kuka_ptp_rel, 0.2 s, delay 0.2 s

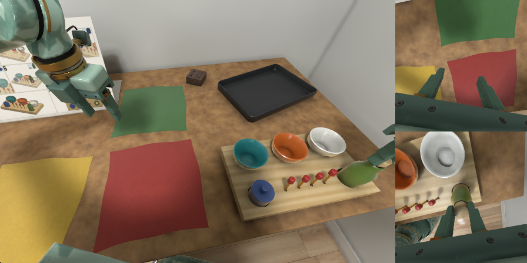R joints 95 71 -70 119 139 -128 74, 442 -342 135, -1 -1 -100, 34 -94 0, 26. L joints 103 69 -72 129 142 -126 104, 421 292 166, 8 -1 -100, -1 -100 1, 64. Torso joints 215. Base. Head 11 51. Camera 196 15 441, 61 12 -78, 20 -98 0

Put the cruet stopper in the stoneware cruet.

R: PTP_REL {A1 -0.46, A2 0.07, A3 0.03, A4 0.07, A5 -0.61, A6 0.48, A7 -0.36}
R: GRIP(0.1)
